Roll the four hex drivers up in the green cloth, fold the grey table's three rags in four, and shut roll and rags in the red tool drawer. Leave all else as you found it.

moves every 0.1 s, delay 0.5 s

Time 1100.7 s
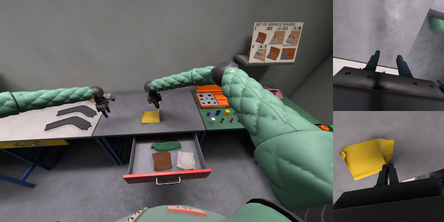C544 R480661433524597503596476512007e568554374 L382659409500600500507500400047e329554304 E495544

R485508497501500495500
R485508497501500495500
R486509497501500495500
R487510497501501495500
R487512496501501496500
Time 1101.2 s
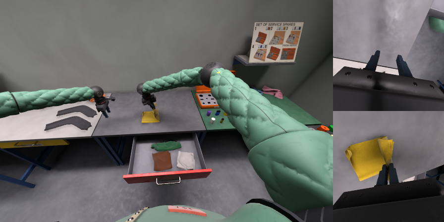C544 R471664432533594504594467511007e553557373 L382659409500600500507500400047e329554304 E495544

R488512497501500496500
R488512498501500496500e462521489
R488513498501500496500
R488513497501501497500
R489513497501500497500
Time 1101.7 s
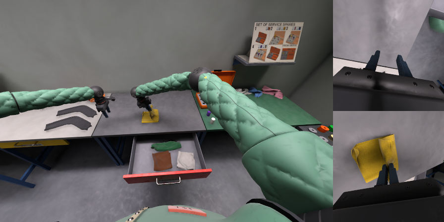C544 R464670431541591504590459510007e540563371 L382659409500600500507500400047e329554304 E495544

R490514497
R491513497500500498500
R493511498
R496507498501500499500
R498504499
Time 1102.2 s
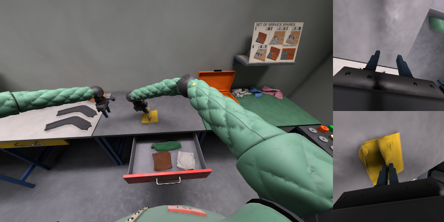C544 R457677430547588505588453509007e528569368 L382659409500600500507500400047e329554304 E495544

hold
hold
R502498499500500500500
hold
R501498498500500500506
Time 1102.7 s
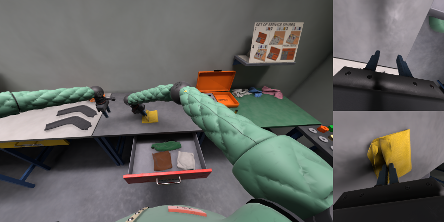C544 R453683429550587505586450509007e521575364 L382659409500600500507500400047e329554304 E495544

hold
R502498499500500500520
R502497499
R502497499500500500516
R501496498500500501500
R500496498500500502500
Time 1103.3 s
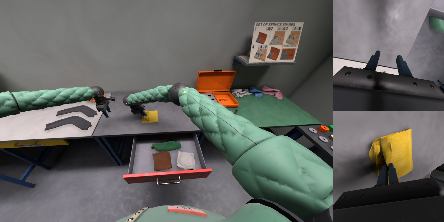C544 R453684429550587505586450509013e521575364 L382659409500600500507500400047e329554304 E495544

R500497499500500503500
R501498499500500505500
R502499499499500508500
R503500499499500511503
R503501498498500513500
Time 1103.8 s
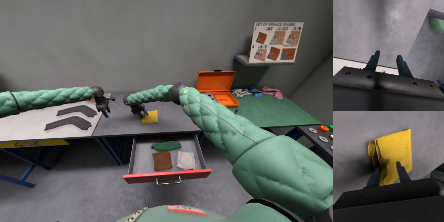C544 R453683429549587505587451509043e522575365 L382659409500600500507500400047e329554304 E495544

R502501497498500516500
R501502497498500517500
R501502496499500517500
R500503495498500517500
R500503495498500516500
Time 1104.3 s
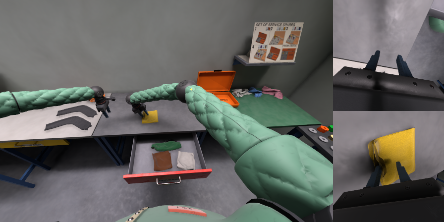C544 R453684429535594504593465510046e532574368 L382659409500600500507500400047e329554304 E495544

R498502495499500512500
R495500495500500508500
R489499493
R485499494
R481498494e472508495
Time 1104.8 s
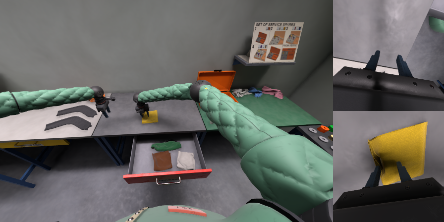C544 R452686428507600501599493510046e550577370 L382659409500600500507500400047e329554304 E495544

R482499494e471508495
R482498494e473508494
R484498495e472510494
R484498496e472510493
R485498496
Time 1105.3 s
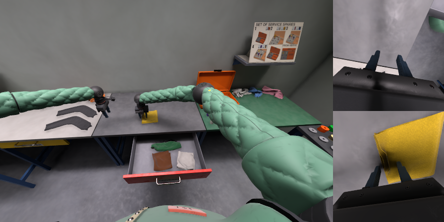C544 R446686425500600500599500510046e549579370 L382659409500600500507500400047e329554304 E495544

R488497497
R491495497
R494492498
R496488499
R496483499
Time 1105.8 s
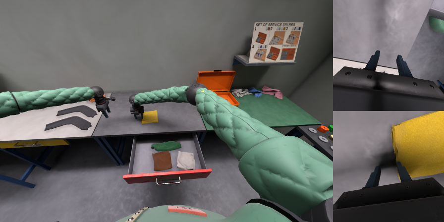C544 R437686424500600500599500510046e541580368 L382659409500600500507500400047e329554304 E495544

R497480498
R498479498
R499481499e489496499
R500485500e488498499
R501489499e490501498
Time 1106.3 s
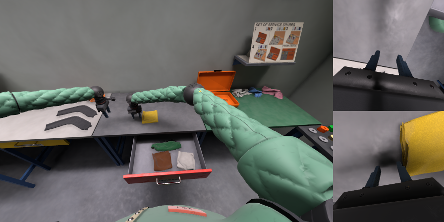C544 R433682423500600500599500510046e539578368 L382659409500600500507500400047e329554304 E495544

hold
hold
hold
hold
hold
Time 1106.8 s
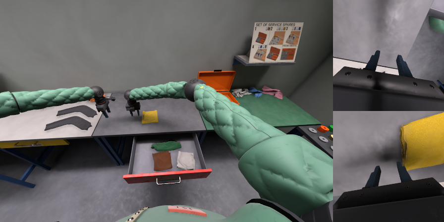C544 R432675423500600500599500510046e540573370 L382659409500600500507500400047e329554304 E495544

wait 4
R506495499 L502498499
R511493499500500501500 L503498499
R520489500500499502500 L505498499
R528486500499499503500 L508498499
R537482502499499504500e534495504 L512498500
R541481501499498505500e540494503 L515498500
R544482501500498505500e541495502 L516498500
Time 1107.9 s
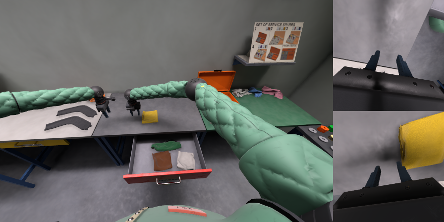C544 R435673423499600500599501511046e543572370 L383659409500600500507500400047e329554304 E495544

R544483502500498505500e543499499 L518498500
R544485501500498506500e544502497 L521499500
R545487500500497508500e547503495 L524499500
R546486500500497509500 L529500501501499500500
R546486500499496508500 L532500502
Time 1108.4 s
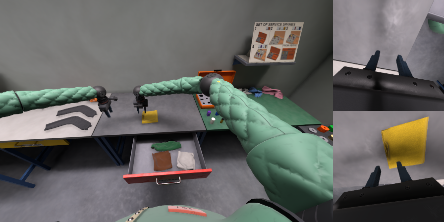C544 R452666424492600500599508513046e565567372 L388659409500600500507500400047e330554306 E495544

R547487500499497508500 L536501502e520505524
R545490499500497508500 L537502502e523505527
R544492498500497508500 L538502502
R545493498500496509500e541509483 L540503502501499500500
R543495498500497510500 L541503503
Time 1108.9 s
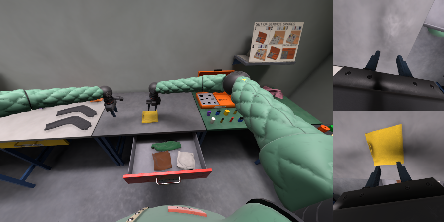C544 R474658425480598499596520518046e593565369 L400659410500600501508501400047e334555312 E495544

R542497497501497511500 L542505502501499500500
R542500496500497511500 L545507503e531510529
R540499497500497511500 L546508503501499501500
R539501496500497512500e531517477 L548509504
R538502495501498512500 L548512503501499500500
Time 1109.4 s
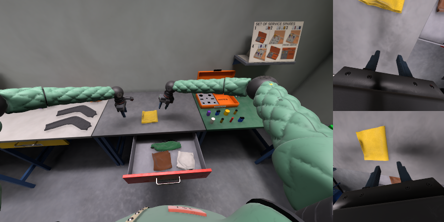C544 R496655424465594498591534524046e618567360 L419662412500600502509502400047e342556322 E495544

R536502495501498513500 L546514503
R534503494501497513500 L543516503
R529504494501498513500 L537516502501500500500e534516521
R523504495501498512500 L532516502e533515519
R516504496500499509500 L522513501501499500500
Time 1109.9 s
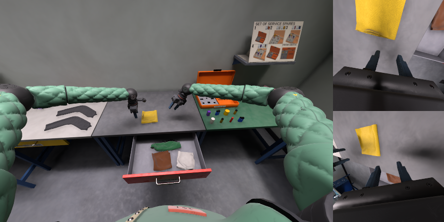C544 R515656423447585497581552528046e638573346 L442667414499600503510503401047e356560334 E495544

R508501497500499505500 L512508500
R502500497 L504502500
R500499498500500501500
hold
hold
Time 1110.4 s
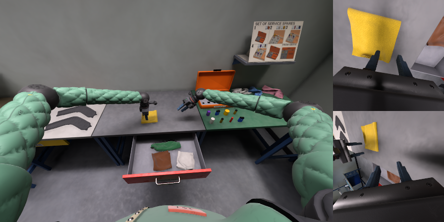C544 R529659421431572495567567532046e650583333 L460676416499600504511504401047e369567342 E495544

hold
L499499499
R498498499 L498500499
R496498499 L497500499
hold
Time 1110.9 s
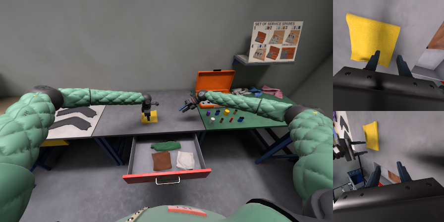C544 R530659420429570495566568532046e651584332 L461676416499600504511504401047e370567343 E495544

hold
hold
L499501498
L500504499
L500509499
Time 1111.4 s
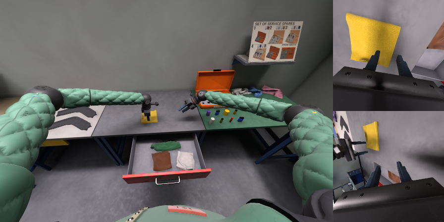C544 R529659420429570495566568532046e650584332 L461677416499600504511504401047e370568343 E495544

L501513499
L500516498
L500515499
L500513499
L500511499e511510504
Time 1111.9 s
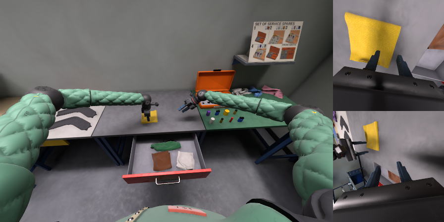C544 R530659421429570495566568532046e650584332 L461679416499600504511504401047e370569343 E495544

L499509499e510508504
L499507499
L499505498
L499503499
hold
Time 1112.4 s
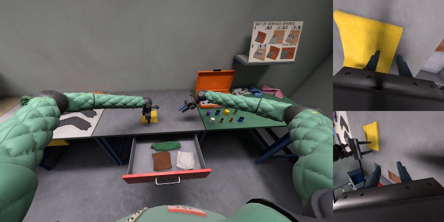C544 R530659420429570495566568532046e650584332 L461687416499600504511504401047e373574343 E495544

hold
L499504498
hold
hold
L499503499499500500497
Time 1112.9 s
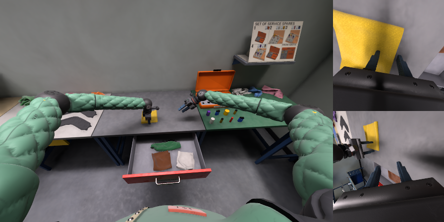C544 R530659421429570495566568532046e650584333 L461689417499600505511505401047e373574344 E495544

L499503500499500500493
hold
L499504499500500500495
L499504500
L498504500499500500496
hold
L499504500499500500495
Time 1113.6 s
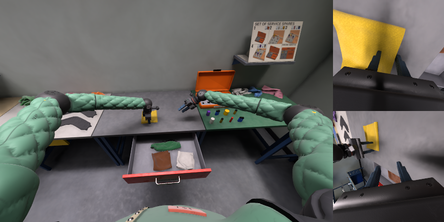C544 R529659421429570495566568532046e650584333 L461689417499600505511505401039e373574344 E495544

hold
L499504500499500500496
L498504500
L498504500499500500495
hold
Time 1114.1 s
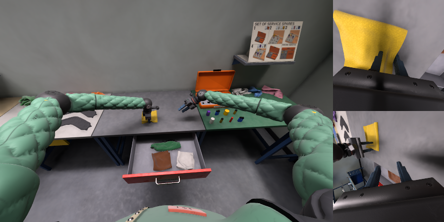C544 R529659421429570495566568532046e650584333 L461689418499600505511505401028e374574344 E495544

L499504500499500500496
hold
L499504500499500500495
L499504501
L498504501500500500495
